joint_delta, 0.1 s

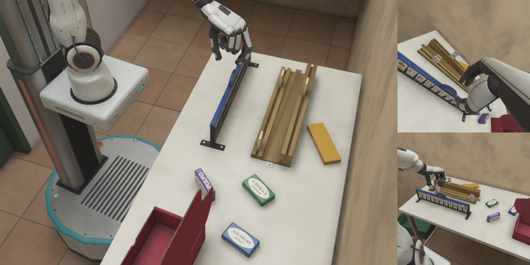R joints -39 -10 126 -60 50 45, 499 212 204, 9 -21 -97, 99 11 7, 50, tips 21 31 176, 34 102 178, 9 102 178, -14 58 90, -31 57 80. Torso joints 503. Base. Camera 934 -836 1118, -31 58 -75, 89 45 -2

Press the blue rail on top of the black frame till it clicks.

R469458515496556475501t500499500i500500500m500500500r500500503l501500501 B500500500
